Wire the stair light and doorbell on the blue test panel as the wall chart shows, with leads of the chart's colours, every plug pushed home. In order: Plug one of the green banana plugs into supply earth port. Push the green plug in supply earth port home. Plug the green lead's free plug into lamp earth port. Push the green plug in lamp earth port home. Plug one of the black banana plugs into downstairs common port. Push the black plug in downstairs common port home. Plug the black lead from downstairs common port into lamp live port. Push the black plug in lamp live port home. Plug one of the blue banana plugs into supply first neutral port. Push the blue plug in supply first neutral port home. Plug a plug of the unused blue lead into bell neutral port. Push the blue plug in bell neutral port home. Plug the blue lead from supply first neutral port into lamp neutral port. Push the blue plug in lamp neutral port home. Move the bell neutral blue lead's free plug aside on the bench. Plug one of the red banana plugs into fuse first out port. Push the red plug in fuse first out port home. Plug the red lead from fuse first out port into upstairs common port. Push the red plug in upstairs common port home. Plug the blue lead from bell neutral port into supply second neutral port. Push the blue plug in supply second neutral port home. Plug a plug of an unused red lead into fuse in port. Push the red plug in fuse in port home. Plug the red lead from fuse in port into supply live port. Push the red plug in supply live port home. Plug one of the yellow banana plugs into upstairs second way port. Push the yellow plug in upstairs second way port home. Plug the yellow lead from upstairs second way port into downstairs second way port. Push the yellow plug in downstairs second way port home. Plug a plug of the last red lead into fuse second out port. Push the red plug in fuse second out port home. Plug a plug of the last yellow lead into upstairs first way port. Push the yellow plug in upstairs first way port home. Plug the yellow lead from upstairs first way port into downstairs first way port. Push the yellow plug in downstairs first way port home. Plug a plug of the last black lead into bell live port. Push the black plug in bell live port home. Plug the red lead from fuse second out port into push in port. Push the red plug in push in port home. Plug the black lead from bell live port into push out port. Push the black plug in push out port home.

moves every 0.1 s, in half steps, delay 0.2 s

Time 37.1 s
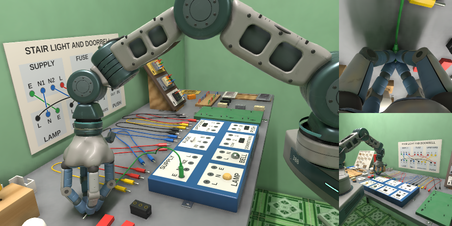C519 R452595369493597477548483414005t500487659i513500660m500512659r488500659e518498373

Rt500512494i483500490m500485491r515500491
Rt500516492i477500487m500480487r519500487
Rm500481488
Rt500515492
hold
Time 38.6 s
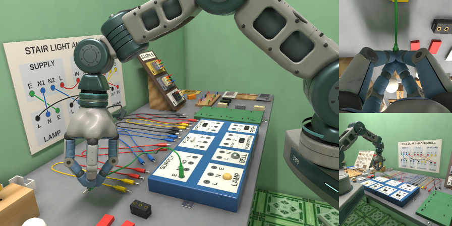C519 R456573373485597481518483403002t500488658i513500659m500508657r491500657e530484370

R526416528499548499500
R525416529500548497500
R525416526501550499500
R527418526501550499500
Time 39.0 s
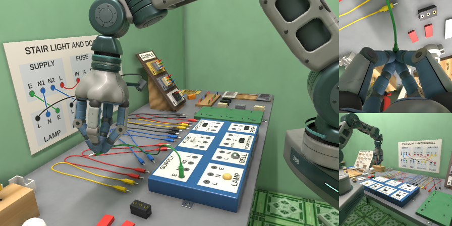C519 R461557378480597486487483402002t500488658i513500659m500508657r491500657e541475368

R527418523500548497500
R529418522501548496500
R534420519501550496500
R553434509501550496500
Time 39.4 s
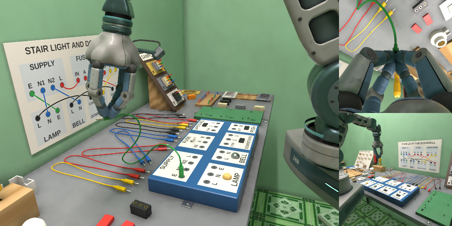C519 R467540384477597494452483414002t500488658i513500659m500508657r491500657e550470365

R571454504500548494500
R582472501498548493500
R586484499500548492500
R588492501498550490500
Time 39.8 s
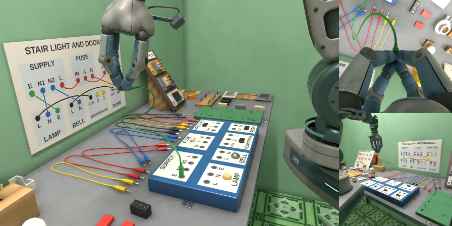C519 R481527386480598503421485440002t500488658i513500659m500508657r491500657e562467359

R586496502497550489500
R584500505495550487500
R584504505493548485500
R582514507490548485500
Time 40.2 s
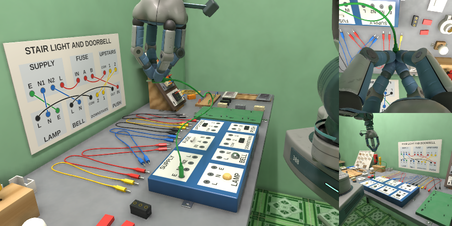C519 R498525387487599506406489468002t500488658i513500659m500508657r491500657e573465353

R577526510488550483500
R567540511485550483500
R557554513481548482500
R543568513477548484500
